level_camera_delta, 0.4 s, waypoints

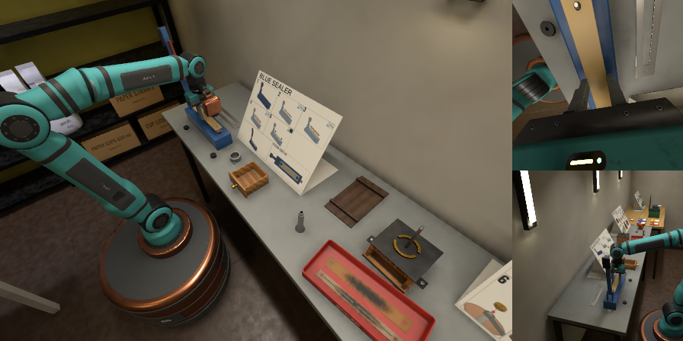R -278 614 914, 0 100 0, 82 0 57, 33. Base. Camera 710, -7 74 67, 100 9 0

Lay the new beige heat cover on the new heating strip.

R500510500500500500467 B500500500
